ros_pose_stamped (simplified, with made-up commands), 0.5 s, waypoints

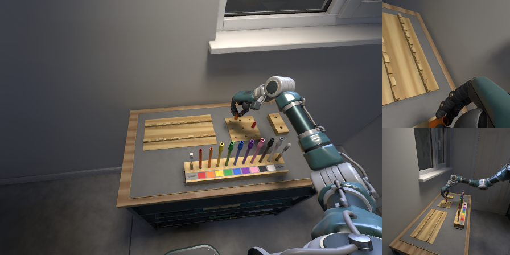R 597 -309 156, 1 0 -100, 82 58 1, 4, tips 15 37 124, 24 57 126, 7 55 125, -10 42 56, -22 42 51. Base. Head -10 52. Camera 127 -18 716, 60 -10 -79, -18 -98 0
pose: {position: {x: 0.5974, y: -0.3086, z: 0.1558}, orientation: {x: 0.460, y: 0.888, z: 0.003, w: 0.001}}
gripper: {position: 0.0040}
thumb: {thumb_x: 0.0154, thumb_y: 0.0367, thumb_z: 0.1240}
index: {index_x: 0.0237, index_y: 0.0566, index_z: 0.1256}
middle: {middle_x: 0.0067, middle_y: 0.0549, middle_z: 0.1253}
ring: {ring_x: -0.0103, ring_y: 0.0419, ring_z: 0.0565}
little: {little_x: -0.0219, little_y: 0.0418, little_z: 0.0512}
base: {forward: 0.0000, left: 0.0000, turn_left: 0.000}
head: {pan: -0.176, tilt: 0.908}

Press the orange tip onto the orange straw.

pose: {position: {x: 0.5206, y: -0.2263, z: 0.2149}, orientation: {x: 0.402, y: 0.915, z: 0.010, w: -0.008}}
gripper: {position: 0.0000}
thumb: {thumb_x: 0.0171, thumb_y: 0.0489, thumb_z: 0.1202}
index: {index_x: 0.0222, index_y: 0.0496, index_z: 0.1234}
middle: {middle_x: 0.0054, middle_y: 0.0487, middle_z: 0.1225}
ring: {ring_x: -0.0106, ring_y: 0.0422, ring_z: 0.0563}
little: {little_x: -0.0215, little_y: 0.0418, little_z: 0.0511}
base: {forward: 0.0000, left: -0.0001, turn_left: 0.000}
